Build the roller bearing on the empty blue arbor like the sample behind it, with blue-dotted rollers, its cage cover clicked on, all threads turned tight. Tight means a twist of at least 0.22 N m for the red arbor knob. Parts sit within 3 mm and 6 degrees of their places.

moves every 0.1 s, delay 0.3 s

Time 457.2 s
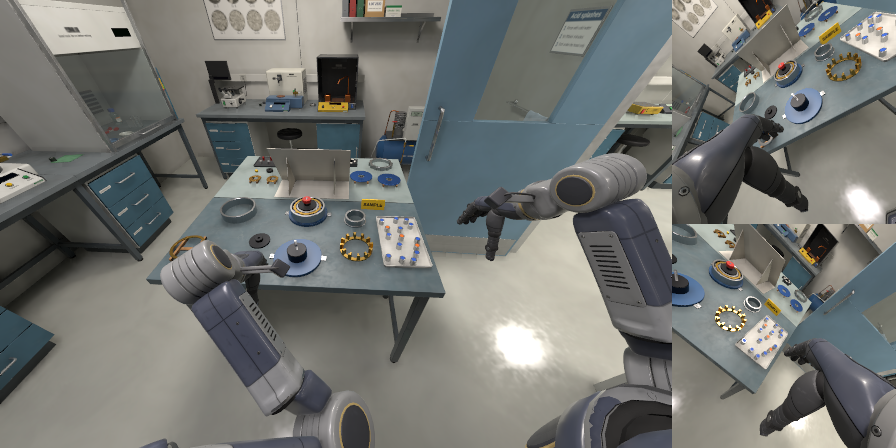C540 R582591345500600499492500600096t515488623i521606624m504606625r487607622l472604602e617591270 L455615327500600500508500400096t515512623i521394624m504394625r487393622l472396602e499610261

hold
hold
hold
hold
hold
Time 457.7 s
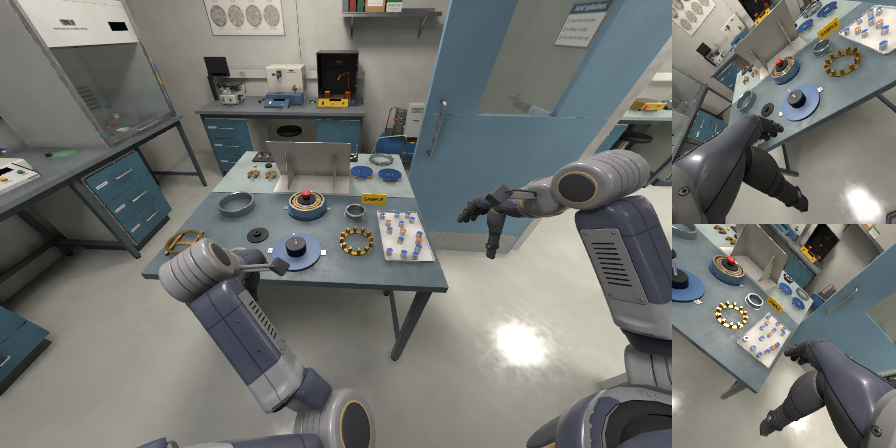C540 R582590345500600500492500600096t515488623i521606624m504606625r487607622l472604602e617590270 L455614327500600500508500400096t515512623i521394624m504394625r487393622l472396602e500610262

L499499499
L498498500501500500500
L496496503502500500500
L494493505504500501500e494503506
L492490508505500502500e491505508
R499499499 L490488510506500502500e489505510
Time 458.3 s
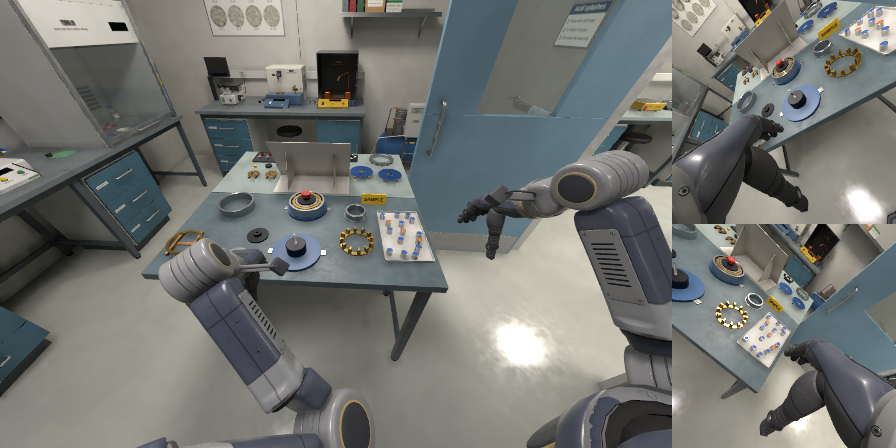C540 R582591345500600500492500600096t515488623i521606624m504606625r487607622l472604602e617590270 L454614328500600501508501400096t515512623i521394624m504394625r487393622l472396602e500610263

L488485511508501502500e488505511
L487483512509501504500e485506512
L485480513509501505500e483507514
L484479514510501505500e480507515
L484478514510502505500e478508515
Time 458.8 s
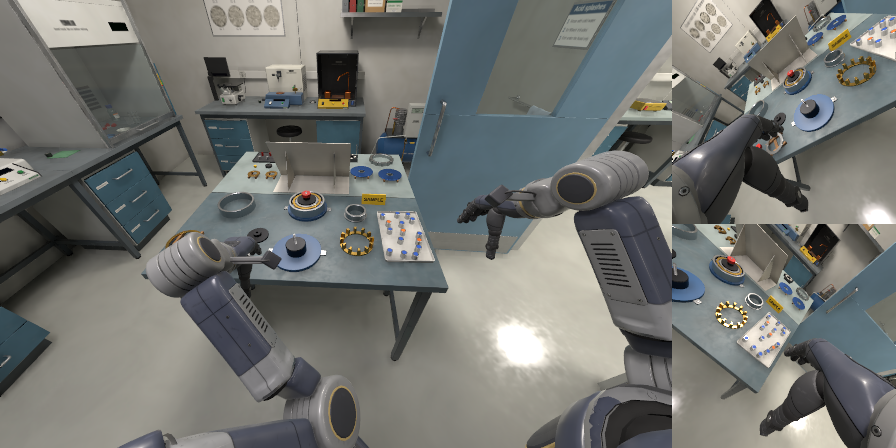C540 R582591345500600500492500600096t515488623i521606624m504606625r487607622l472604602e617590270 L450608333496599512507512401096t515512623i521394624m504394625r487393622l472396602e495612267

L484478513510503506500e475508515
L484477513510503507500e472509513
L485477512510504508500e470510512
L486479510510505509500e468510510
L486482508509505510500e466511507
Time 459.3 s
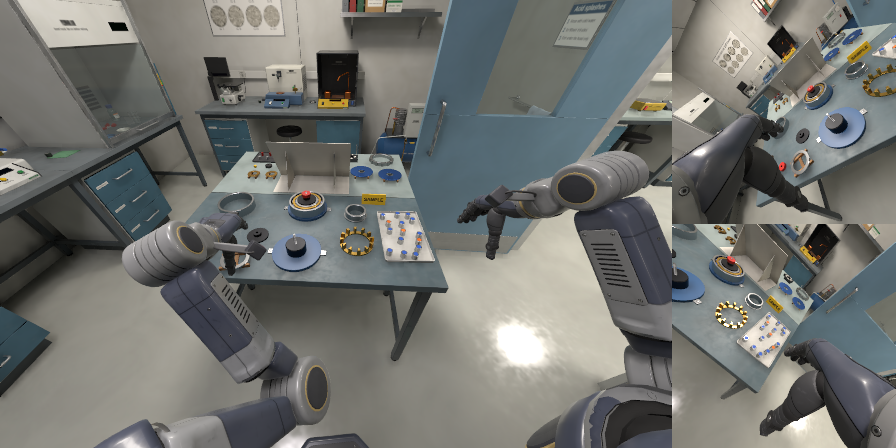C540 R582591345500600500492500600096t515488623i521606624m504606625r487607622l472604602e617590270 L440594343484593532500532405096t515512623i521394624m504394625r487393622l472396602e481617277

L488485507507505510500e464510505
L490488507505506510500e463509502
L491493505504507510500e462509499
L493498503503508509500e462510495
L495504502501509508500e463509492
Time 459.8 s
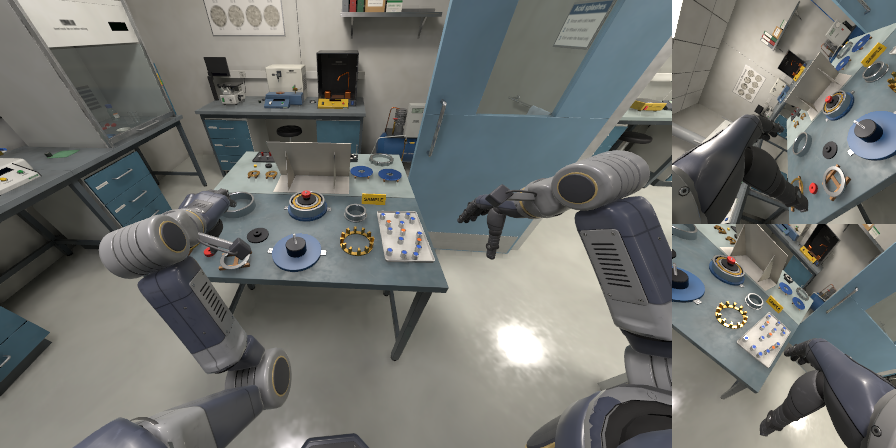C540 R582591345500600500492500600096t515488623i521606624m504606625r487607622l472604602e617590270 L434584349472584547483544412096t515512623i521394624m504394625r487393622l472396602e462622281

L496508501499509507500e465508489
L496512499498508505500e466507486
L494513496498507501500e468506485
L491511494498504495500e470504486
L487506493498501490500e470501488
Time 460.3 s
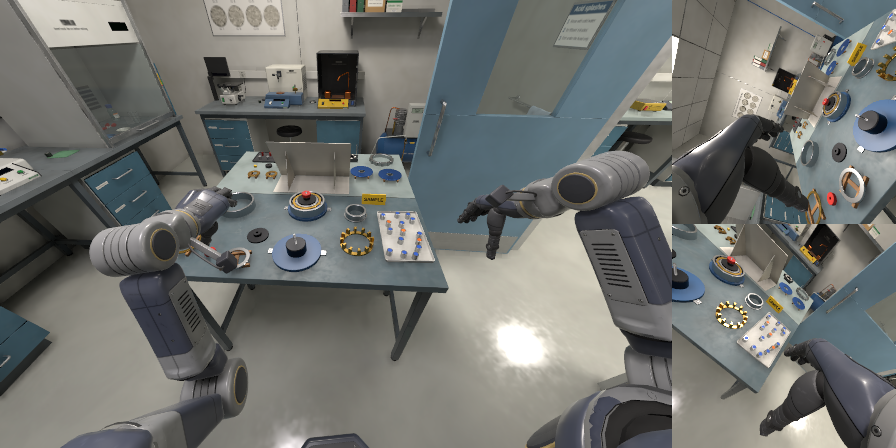C540 R582591345500600500492500600096t515488623i521606624m504606625r487607622l472604602e617590270 L431587351467579552463540416096t515512623i521394624m504394625r487393622l472396602e442626276

L487501493499500488500e470499489
L491495494500501489500e468495491
L497489496500503492500e464490494
L502486498500506496500e460485496
L505489497499508499500e458482495
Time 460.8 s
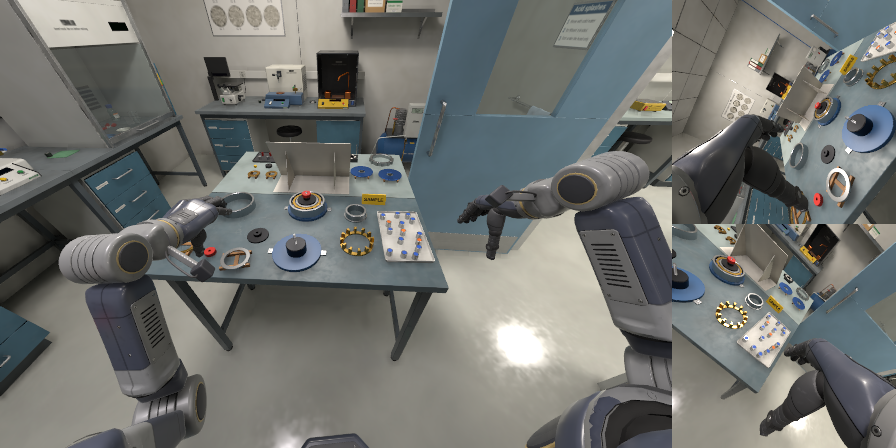C540 R582591345500600500492500600096t515488623i521606624m504606625r487607622l472604602e617590270 L427590348482584551466543417096t515512623i521394624m504394625r487393622l472396602e425627269

L504495495496508500500e458479491
L502502492493506500500e459477487
L498509489491504500500e462477482
L495514487489503499500e466478479
L493517485488502499500e469478477
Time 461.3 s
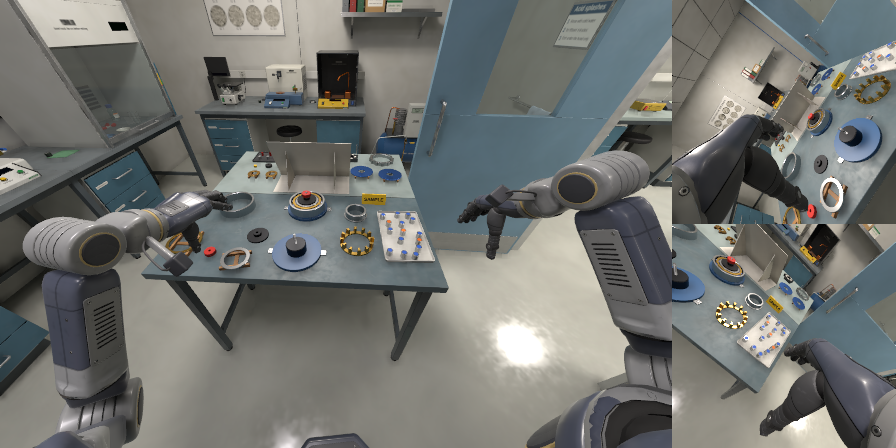C540 R582591345500600500492500600096t515488623i521606624m504606625r487607622l472604602e617590270 L429586346491587549458541419096t515512623i521394624m504394625r487393622l472396602e407619266

L491520483488500498500e474479476
L489521482487499498500e477480476
L488521482487498497500e480480477
L488520482488497497500e484481478
L489518481489496497500e487483479
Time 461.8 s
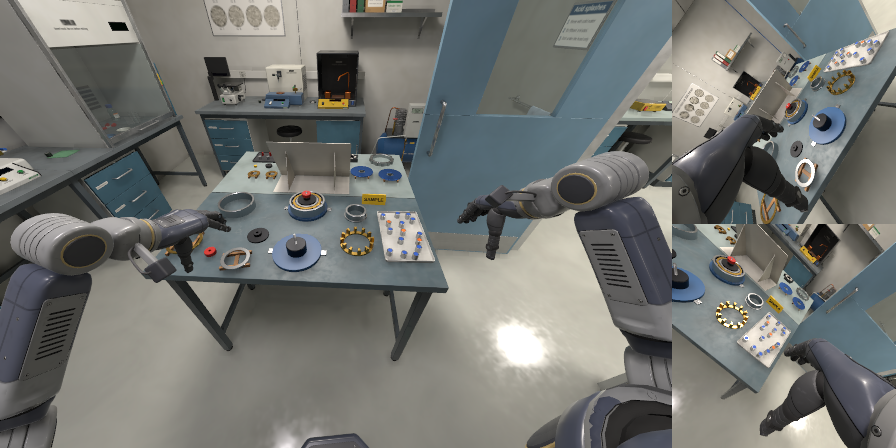C540 R582591345500600500492500600096t515488623i521606624m504606625r487607622l472604602e617590270 L426597337494596526456521413096t515512623i521394624m504394625r487393622l472396602e387604252

L490515482490496497500e490485482
L491513485491497498500e492487485
L492511487493497498500e495490488
L494508490495497498500e496493490
L496505493496498499500e497495495
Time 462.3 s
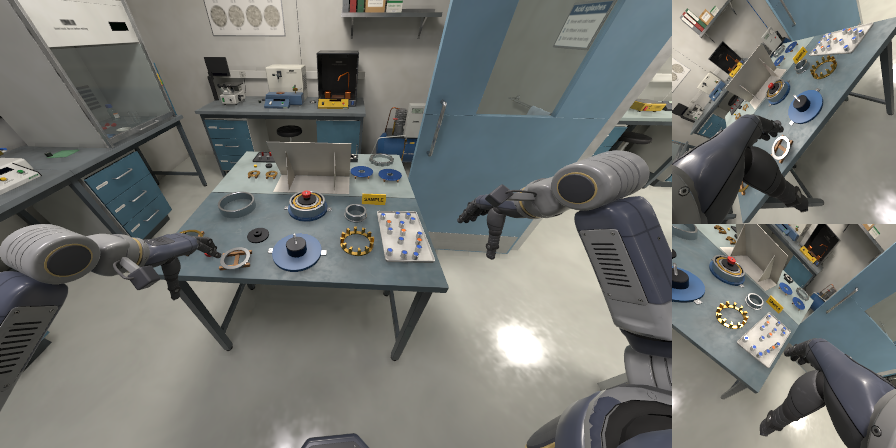C540 R582590345500600500492500600096t515488623i521606624m504606625r487607622l472604602e617590270 L420606328498600508462506408096t515512623i521394624m504394625r487393622l472396602e381597242

L498502496e498496498
hold
L500500498
hold
hold
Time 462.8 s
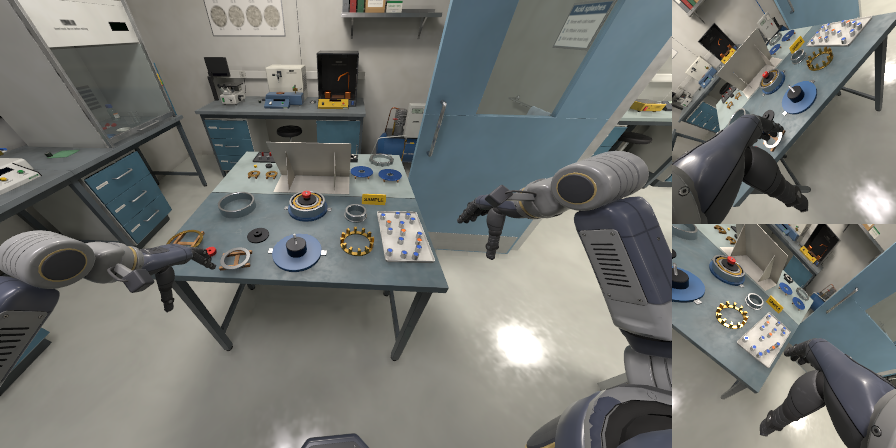C540 R582591345500600500492500600096t515488623i521606624m504606625r487607622l472604602e617590270 L418610324500600500466500406096t515512623i521394624m504394625r487393622l472396602e379593237

hold
hold
L501499499
L501499498
L500499498
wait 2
B501500500
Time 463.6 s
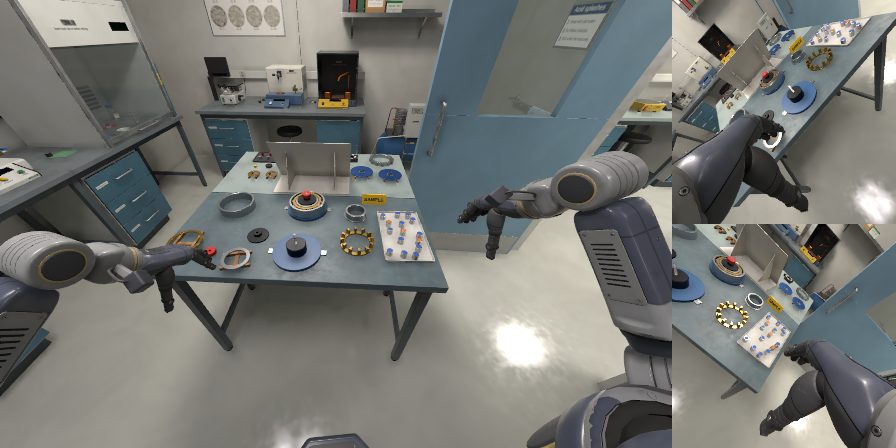C540 R582591345500600500492500600096t515488623i521606624m504606625r487607622l472604602e617590270 L418610324500600500465500406096t515512623i521394624m504394625r487393622l472396602e379593237

B505500499
B512499497
B520498496
B528498495
B535497493
B541497491
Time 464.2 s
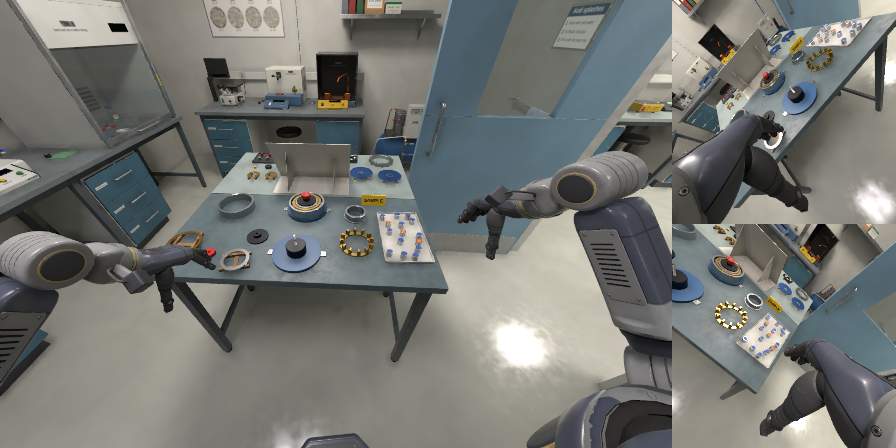C540 R582590345500600500492500600096t515488623i521606624m504606625r487607622l472604602e617590272 L418609324500600500465500406096t515512623i521394624m504394625r487393622l472396602e379594239

B545496491
B550496490
B553496489
B556496488
B557495488
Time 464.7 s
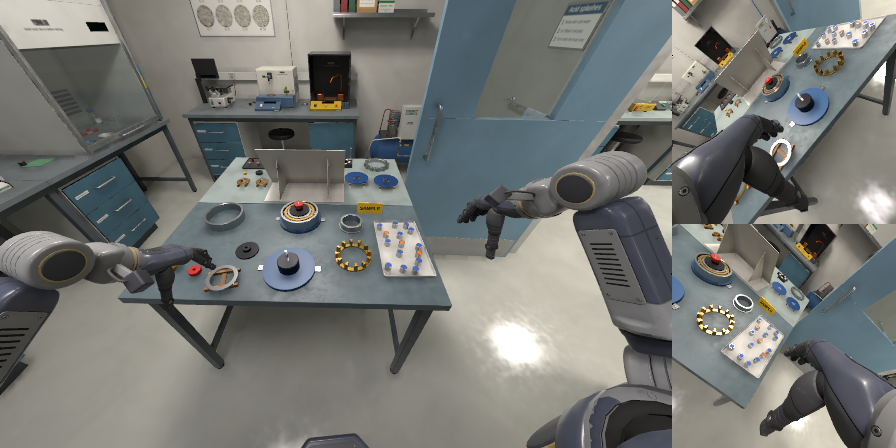C540 R582591345500600500492500600096t515488623i521606624m504606625r487607622l472604602e617590270 L418610324500600500465500406096t515512623i521394624m504394625r487393622l472396602e379593238

B558495488
B557495488
B556495489
B553496489
B549496490
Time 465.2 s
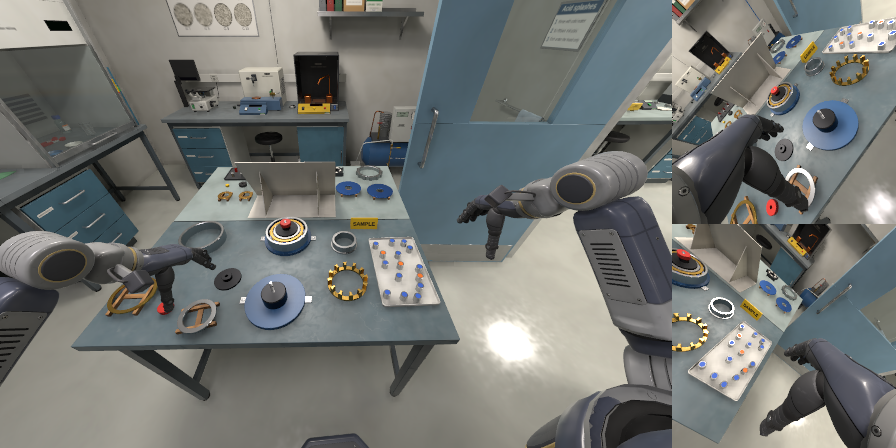C540 R582591345500600499492501600096t515488623i521606624m504606625r487607622l472604602e618590272 L418610324500600500465500406096t515512623i521394624m504394625r487393622l472396602e379593241

B545497491
B540497492
B533497493
B526498495
B519499496
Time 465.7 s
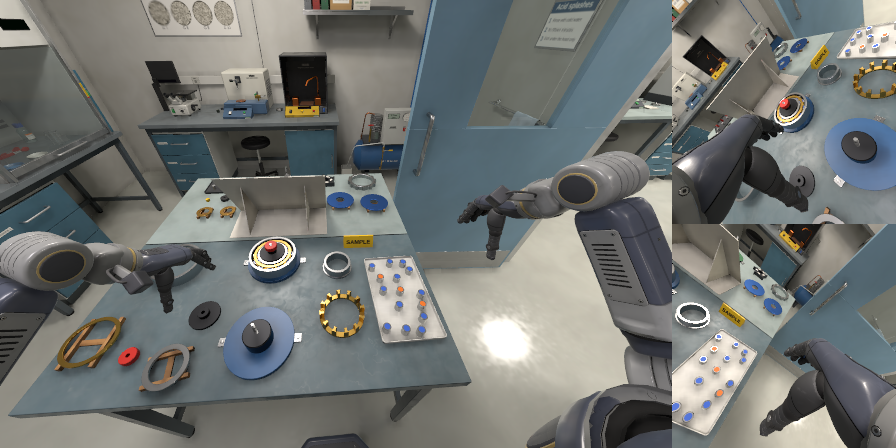C541 R582591344500600499492501600096t515488623i521606624m504606625r487607622l472604602e618590271 L418610323500600500465500406096t515512623i521394624m504394625r487393622l472396602e379593239

B511499497
B504499499
hold
hold
hold
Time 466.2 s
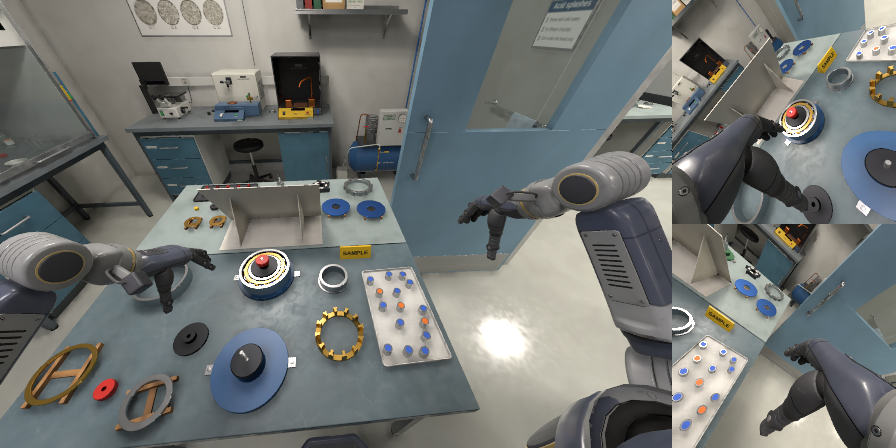C541 R582591344500600499492501600096t515488623i521606624m504606625r487607622l472604602e618590269 L418610323500600500465500406096t515512623i521394624m504394625r487393622l472396602e379593236

hold
hold
hold
hold
R500499498 L500499498
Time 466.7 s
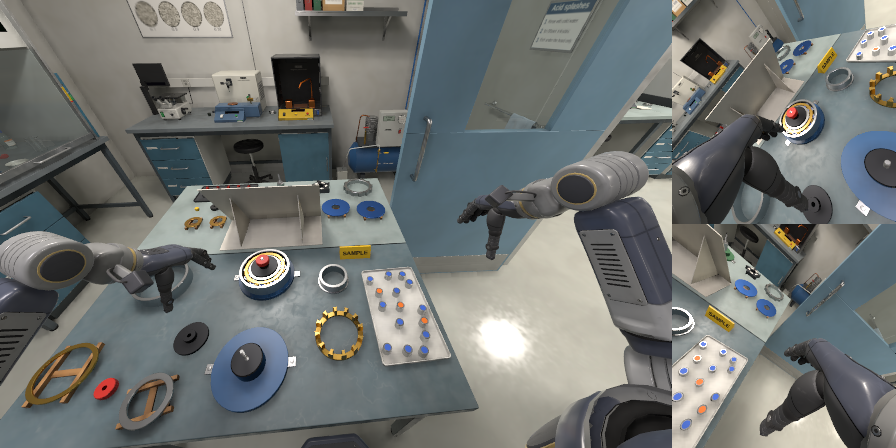C540 R582591345500600499492501600096t515488623i521606624m504606625r487607622l472604602e617590270 L418610324500600500465500406096t515512623i521394624m504394625r487393622l472396602e379593237

Lm500502500
Li498500500m500519499r500511501l500502501
Li496500500m500544485r500542494l502524507
Li495500500m501556462r502564467l506554496
Lm502543456r503553448l507562468
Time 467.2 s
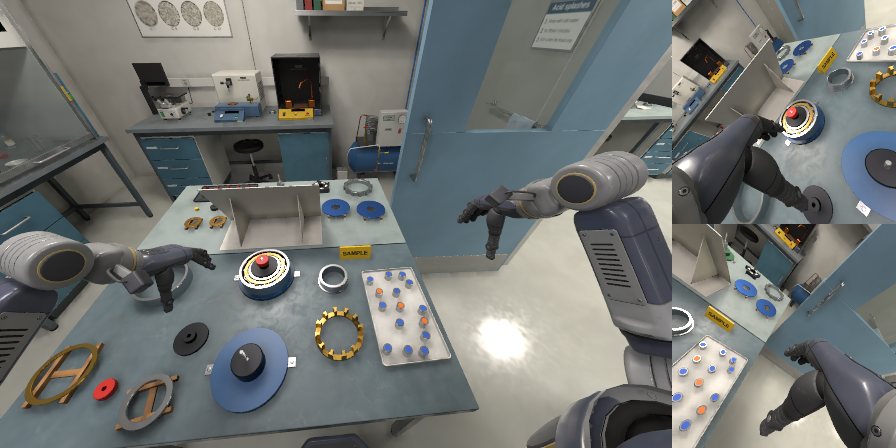C540 R582591345500600500492500600096t515488623i521606624m504606625r487607622l472604602e617590270 L418610324500600500465500406096t515512623i521394624m504394625r487393622l472396602e379593237

Li498500500m502519467r502525453l504539454
Ll502513464
Lm501501493r500500492
Lm500500496r500500497
Rm500498500 Ll501500498
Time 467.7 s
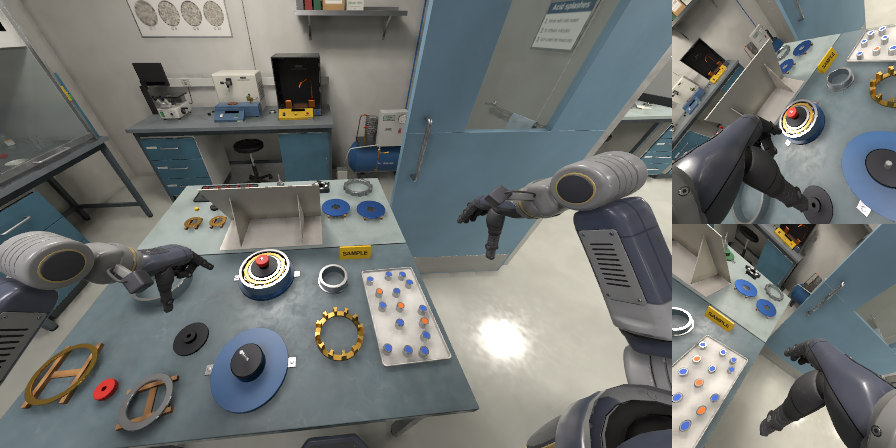C540 R582591345500600500492500600096t515488623i521606624m504606625r487607622l472604602e617590270 L418610324500600500465500406071t515512623i516396624m506456580r490460571l478462570e379593237

Ri498500500m500481499r500489501l500498501
Ri496500500m500456485r500458494l502476507 Ll500500498
Ri495500500m502444462r502436467l506446496 Ll500500498
Rm502457456r503447447l507438468
Ri498500500m502481467r502475452l504461454
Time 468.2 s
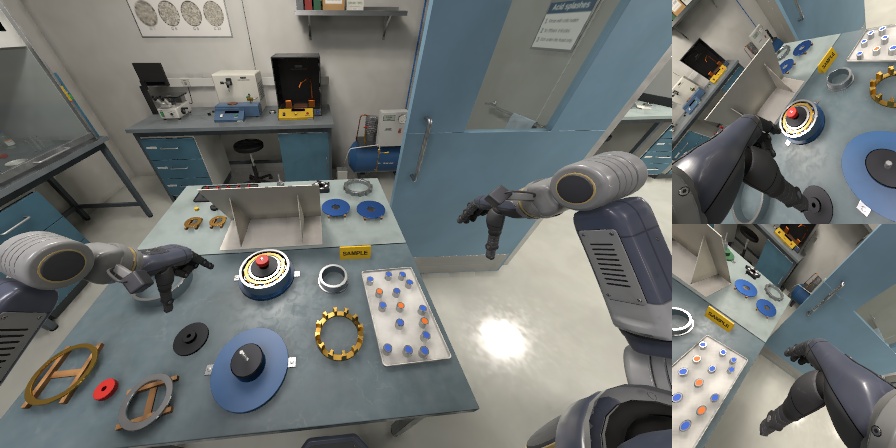C540 R582591345500600500492500600096t515488623i521606624m504602625r487605622l472604602e617590270 L418610324500600500465500406072t515512623i516395624m506456575r490460567l479461562e379593237

Rm501495486l501487464 Ll500500499
Rm500498493l501500485
Rt500501500i499499500m500500495r500500498l501500494 Lt500499500i500501500
R496503500500498500500t500509501i499491501l501500496 L505503502500503500500t500491501i499509501
R490508502501494501500t500512501i500489501 L514507508501506499500t500489501i500511501
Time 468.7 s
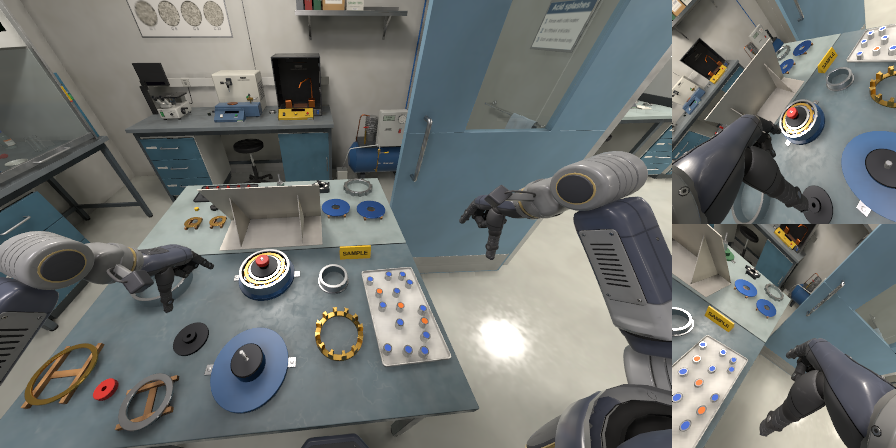C540 R582591345500600500492500600072t515488623i516605624m506544578r490540568l478539564e617590270 L418610324500600500465500406072t515512623i516395624m506456575r490460566l478461560e379593237

R483513504501489501500t500515501i500485501 L521511513501509499500t500485501i500516501
R477518506501485501500t500513500i500487500 L525514516501512499500t500487500i500514500
R473522507501483501500t500513500i500487500 L526515517501513498500t500487500i500513500
R472523507501482502500t500513500i500488500 L527515516502513498500t500487500i500513500
R472522507502482502500t500513500i500488500 L527514516502513498500t500487500i500513500e506504522
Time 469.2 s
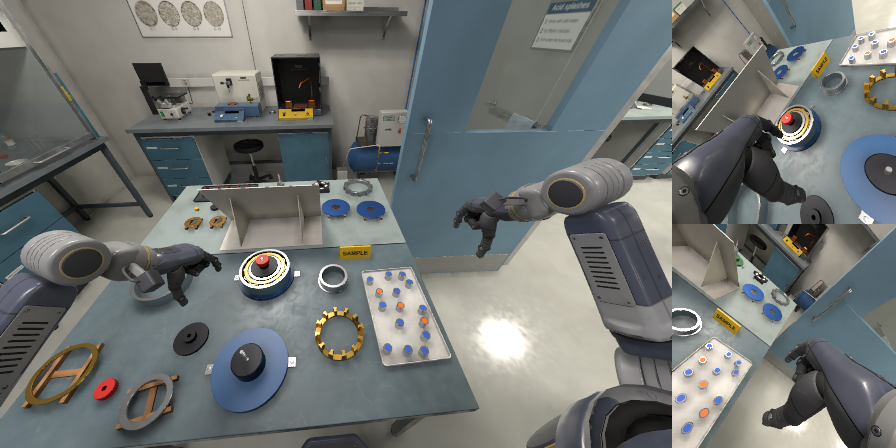C540 R578594346499600500483500599054t515500624i515593625m506544574r490540567l479539560e616593271 L423612328501600501458501409055t515501624i515407625m506456575r490460566l478461560e380595242

R472522507502483502500t500511500i500488500 L527514516501513498500t500489500i500512500
R472522507502483502500t500509500i500493500e490510506 L527514516501512499500t500491500i500505500
R472522508502482502500t500507500i500495500 L527515516502512499500t500493500i500504500
R472522508502482501500t500502500i500497500 L527515517502513498500t500496499i500507499m500500499r500500499
R471523507501482501500i500499500 L527515517502513498500t502478494i503526492m500500497r500500497l501499498
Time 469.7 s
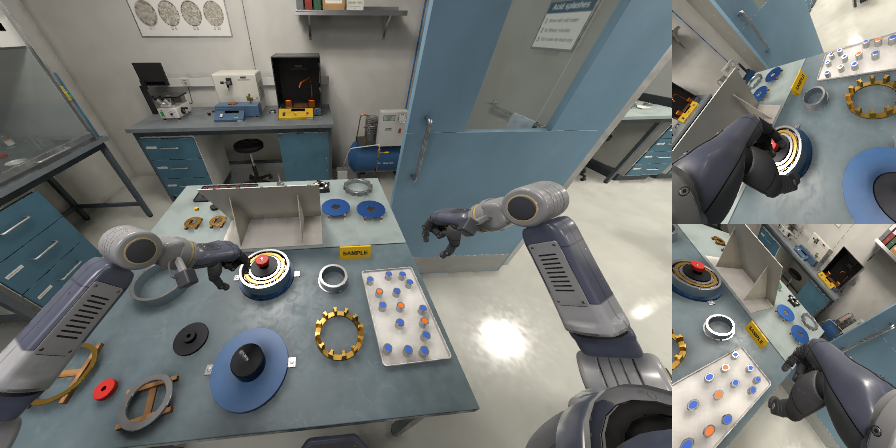C540 R561608351495600502449496586023t515520624i515572625m506544574r490540567l479539560e609602274 L440622338504600502435504424023t515480624i515429625m506456575r490460566l478461560e385598257

R472523507501482502500t501511497i501487497m500500499r500501498l500500499 L526514516502513498500t500495499i500505499m500500499r500500499l501500500
R472522507502483502500t500502500i500498500m500500501r500501500l501500500 L527514516501512498500t502479494i503517494m500500498r500499498l501500498
R472522507502483502500t501511497i501489497m500500499r500501499l500500499 L527514517501512498500t499510503i498486504m500500502r500500502l500500501e516499526
R472522508502482502500t499496501i499505501m500500501r500500501l501500500 L527515516502513499500i498488503l500500501e517498526
R472522508502482502500 L526515516502513499500e520499526
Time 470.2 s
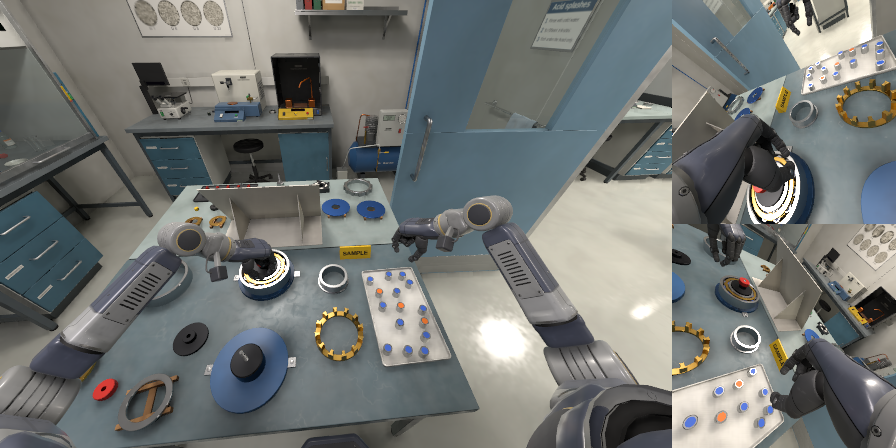C540 R545620356492600502423493564010t516528623i516564624m506544573r490540566l479539559e602607280 L455630348508600503418508443000t516465622i517444622m506456573r490460565l479461559e392601270

R472522507501482502500i499507502 L526514517502513498500e523500526
R472522507501482501500 L527514517502512498500e525500526
R472522508502483501500 L527514516501512498500e527498526
R471521508502483502500 L526514516501513498500e530496527
R471521508502482502500 L526514517502513498500
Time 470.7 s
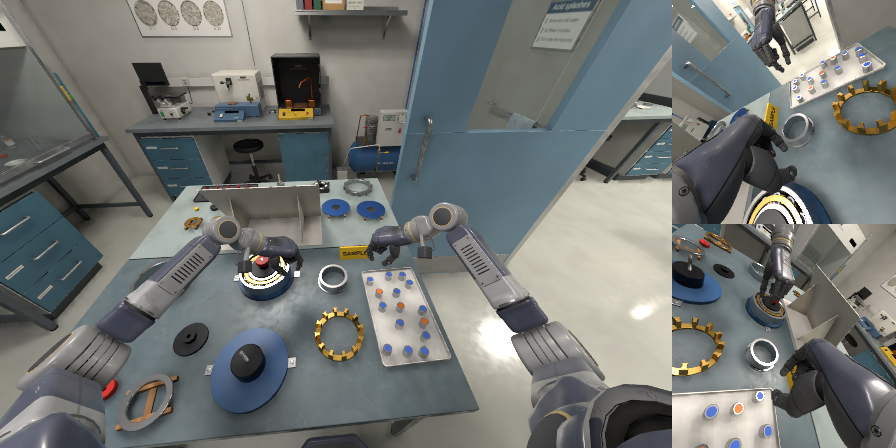C541 R531632360488599501408489537013t515527624i515567625m506544574r490540566l479539559e595608287 L468638357511599502408511462014t515473624i515433625m506456575r490460566l479461560e401601281

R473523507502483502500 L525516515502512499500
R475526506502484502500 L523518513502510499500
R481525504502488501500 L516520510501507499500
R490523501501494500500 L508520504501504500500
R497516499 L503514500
